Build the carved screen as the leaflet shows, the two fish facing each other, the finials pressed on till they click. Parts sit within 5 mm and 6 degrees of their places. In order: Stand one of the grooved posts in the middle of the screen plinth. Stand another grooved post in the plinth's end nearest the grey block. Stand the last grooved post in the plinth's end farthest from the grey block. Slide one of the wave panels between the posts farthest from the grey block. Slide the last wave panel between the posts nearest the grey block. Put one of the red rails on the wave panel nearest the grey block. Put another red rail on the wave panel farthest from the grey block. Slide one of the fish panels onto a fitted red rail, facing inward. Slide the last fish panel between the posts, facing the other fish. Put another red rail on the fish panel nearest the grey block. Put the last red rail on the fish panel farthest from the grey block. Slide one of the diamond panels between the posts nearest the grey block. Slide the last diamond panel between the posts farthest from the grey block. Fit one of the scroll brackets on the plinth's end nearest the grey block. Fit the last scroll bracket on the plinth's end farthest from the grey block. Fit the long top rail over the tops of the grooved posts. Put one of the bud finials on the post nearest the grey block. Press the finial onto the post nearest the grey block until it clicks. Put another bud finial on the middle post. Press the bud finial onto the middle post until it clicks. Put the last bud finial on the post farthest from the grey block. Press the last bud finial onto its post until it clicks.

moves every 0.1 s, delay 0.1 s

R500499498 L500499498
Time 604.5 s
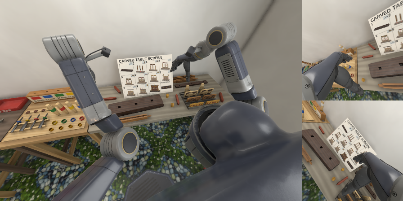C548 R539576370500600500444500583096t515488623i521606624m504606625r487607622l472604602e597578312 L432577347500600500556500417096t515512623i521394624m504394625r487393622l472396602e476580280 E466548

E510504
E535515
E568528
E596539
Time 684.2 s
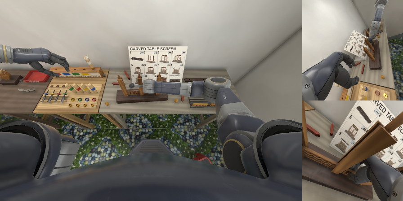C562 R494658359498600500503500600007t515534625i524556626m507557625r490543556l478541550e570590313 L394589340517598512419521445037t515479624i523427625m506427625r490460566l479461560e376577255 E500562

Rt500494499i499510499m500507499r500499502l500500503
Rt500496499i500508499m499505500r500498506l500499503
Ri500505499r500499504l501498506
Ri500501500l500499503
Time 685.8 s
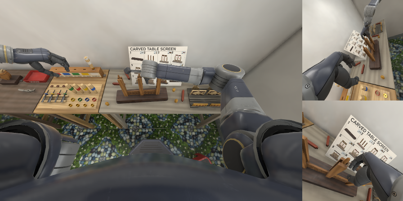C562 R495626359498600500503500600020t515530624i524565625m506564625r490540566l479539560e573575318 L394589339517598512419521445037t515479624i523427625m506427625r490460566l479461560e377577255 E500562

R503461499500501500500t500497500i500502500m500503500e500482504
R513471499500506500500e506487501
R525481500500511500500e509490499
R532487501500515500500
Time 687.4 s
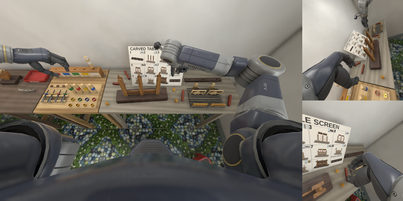C562 R538615361499600501577500563025t515527624i524567626m506567625r490540566l479539560e590565313 L394589340517598512419521445037t515479624i523427625m506427625r490460566l479461560e376577255 E500562

R521534499500518500500
R521533500500518500500
R521533500500519500500e497516497
R521534500500519500500
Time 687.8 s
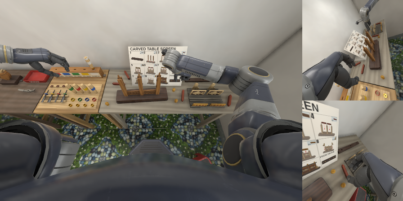C562 R548632361499600501593501536025t515527624i524567626m506567625r490540566l479539560e590576311 L394589339517598512419521445037t515479624i523427625m506427625r490460566l479461560e376577255 E500562

R520534500500518499500
R521533499500518499500
R521533499500519500500
R521533500500519500500e492515497
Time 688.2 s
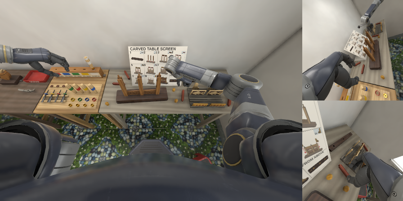C562 R556645361500600501599500512025t515527624i524567626m506567625r490540566l479539560e588582309 L394589339517598512419521445037t515479624i523427625m506427625r490460566l479461560e376577255 E500562

R520533500500518500500e491513498
R517527500500515500500e491511499
R512519499500511500500
R507509499
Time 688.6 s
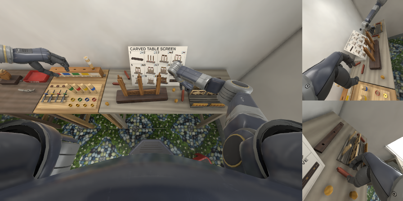C562 R564659362500600500599500485025t515527624i524567626m506567625r490540566l479539560e585589308 L394589339517598512419521445037t515479624i523427625m506427625r490460566l479461560e376577255 E500562

R503503499501501500500
hold
hold
R500510500
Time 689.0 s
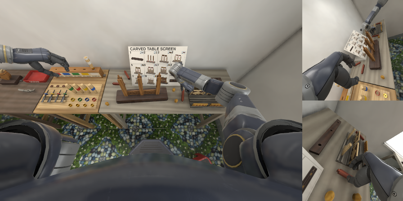C562 R566662362500600501598500480025t515527624i524567626m506567625r490540566l479539560e585590307 L394589339517598512419521445037t515479624i523427625m506427625r490460566l479461560e376577255 E500562

R499520500499500501500
R499522499
R500519499t500505500i500495500m500496500
R501514499m500495500
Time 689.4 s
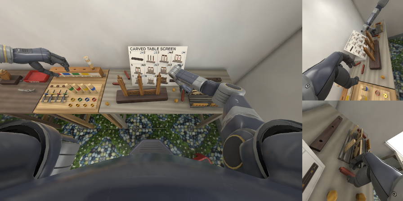C562 R566670362500600500598500480025t515527624i524566626m506567625r490540566l479539560e581593307 L394589339517598512419521445037t515479624i523427625m506427625r490460566l479461560e376577255 E500562

R501509499t500505500i500494500m500495500
R501504499t500504500i500494500m500495500
Rt500499500i500499500m500494500
Rt500504499i500498499m500498499
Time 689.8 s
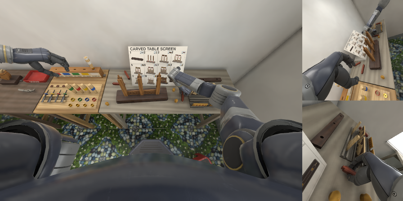C562 R566673362500600500598500480015t515531625i524561626m507561626r490540566l479539560e580594307 L394589339517598512419521445037t515479624i523427625m506427625r490460566l479461560e376577255 E500562

Rt501510497i499496498m499497498r500500498l500501498
Rt501516495i499493498m499496497r500500497l501500497
Rm500495497r500500497l501500497
R500498499i499492498m500494498r500500497l501500497
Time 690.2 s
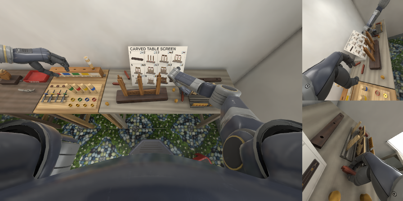C562 R566673362500600500598500480014t515532624i524560625m506561625r490540564l479539558e579594307 L394589339517598512419521445037t515479624i523427625m506427625r490460566l479461560e376577255 E500562

R500489499m500493497r500500497
R499477499500498500500r500500497l500500498e508489503
R495468498500493500500r500500497l500500498e512485504
R490464498499489500500e512485503
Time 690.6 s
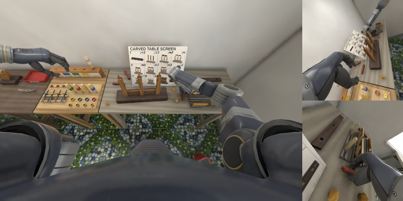C562 R565669362500600500598500482013t515532624i524560626m507561625r491540561l479539555e581592307 L394589339517598512419521445037t515479624i523427625m506427625r490460566l479461560e376577255 E500562

R486462498499485500500t502514496r500501497l500501498e511483504
R483460498500483500500 L501499499
R483459498500482500500
R483459498500482500500r499501499l500501499
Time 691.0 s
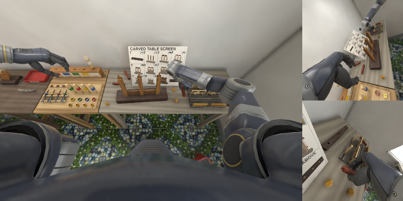C562 R558650361500600500600500506013t515532624i524560626m507561625r491541557l479540552e588583309 L394589339517598512419521445037t515479624i523427625m506427625r490460566l479461560e376577255 E500562

R483459498500482500500e505479506
R483460498500482500500e505477506
R483460498500482501500r500502499l500501499e504475506
R483459499500482501500e504465507
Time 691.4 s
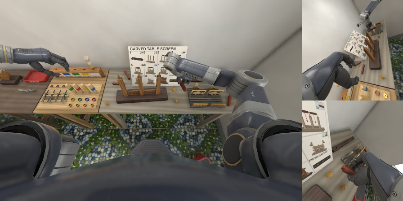C562 R551634361500600500595500530013t515532624i524560626m507561625r490542557l478541552e590576311 L394589340517598512419521445037t515479624i523427625m506427625r490460566l479461560e376577255 E500562

R483459499500482500500e502455508
R483459498500482500500e499458506
R483459497500482500500e499467503
R482460498500482500500e499474501
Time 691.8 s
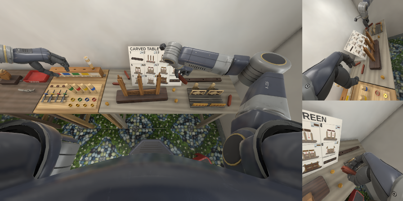C562 R543617361501600500584500555013t515532624i524560626m507561625r490543556l478542551e591560313 L394589340517598512419521445037t515479624i523427625m506427625r490460566l479461560e376577255 E500562

R482462498500482500500e499478500
R482463498500482501500
R480470498500482501500
R477477498500482500500
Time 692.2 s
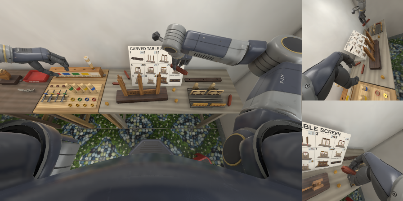C562 R535599360501600500565500576013t515532624i524560626m507561625r490543556l478542551e591549313 L394588340517598512419521445037t515479624i523427625m506427625r490460566l479461560e376577255 E500562

R474485498500482500500
R472491498500482500500e490495505
R470499497500483500500e489498506
R468506497500482501500e486504507
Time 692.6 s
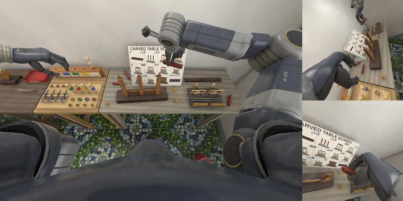C562 R523592360501600500542500591013t515532624i524560626m507561625r490543556l478542551e588546315 L394588340517598512419521445037t515479624i523427625m506427625r490460566l479461560e376577255 E500562

R465514497500482501500e484508508
R463518497500482500500e483515509
R463519497501482500500e481520509
R464520497501483501500e483516507
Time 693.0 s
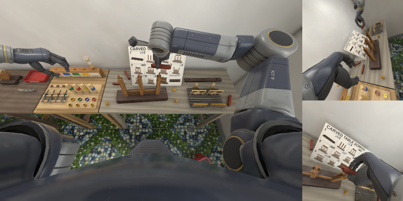C562 R505599359501600500513500599013t515532624i524560626m507561625r490543556l478542551e579551319 L394588340517598512419521445037t515479624i523427625m506427625r490460566l479461560e376577255 E500562

R471516497500486501500 Le499496500
R480511497500490500500
R490505498500495500500t503514496i498492497m499494498
R498502498500498501500
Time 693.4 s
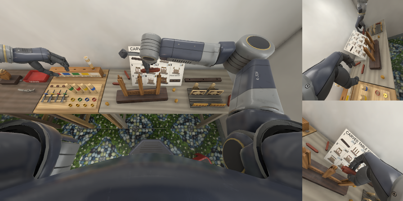C562 R495605358501600500495500600013t515532624i524560626m507561625r490543556l478542551e574553321 L394589339517598512419521445037t515479624i523427625m506427625r490460566l479461560e376576254 E500562

hold
hold
R501501499501500501500
R501504500502500502500
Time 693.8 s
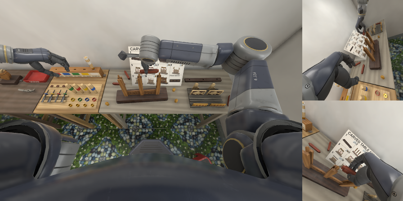C562 R494606358500600500493500600013t516532624i524560626m506560625r490543556l478542551e574554321 L394589340517598512419521445037t515479624i523427625m506427625r490460566l479461560e376576254 E500562

R502507500
R502509500501500501500
R502512499501500501500
R501515499
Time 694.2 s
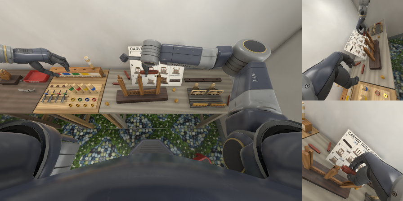C562 R494609359499600502493498600013t516532624i524560626m506560625r490543556l478542551e575556321 L394589340517598512419521445037t515479624i523427625m506427625r490460566l479461560e376576254 E500562

R501516499
R501514499
R501510499
R501506499
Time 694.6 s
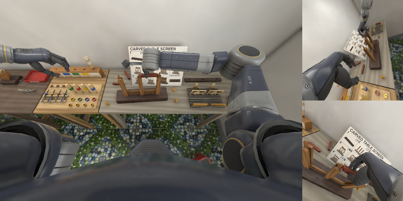C562 R494616359498600502493498600013t516532624i524560626m506560625r490543556l478542551e575561320 L394589340517598512419521445037t515479624i523427625m506427625r490460566l479461560e376576254 E500562

hold
hold
hold
R501519499
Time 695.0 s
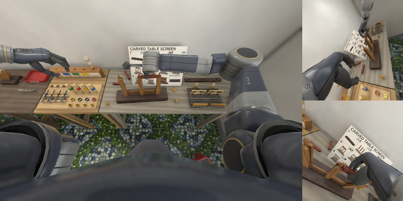C562 R494617359498600502493497600013t516532624i524560626m506560625r490543556l478542551e575562320 L394589340517598512419521445037t515479624i523427625m506427625r490460566l479461560e376576254 E500562

R501538499e499520498
R501545499t501514496e496521498
R501544499e496521497
R501544499e496523496
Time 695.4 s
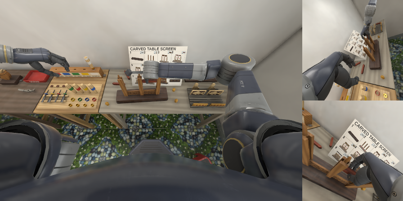C562 R494633359498600502493498600013t516532624i524560626m506560625r490543556l478542551e574570319 L394589340517598512419521445037t515479624i523427625m506427625r490460566l479461560e376576254 E500562

R501541499e494521496
R501532498e495516497
R501521499
R501512499
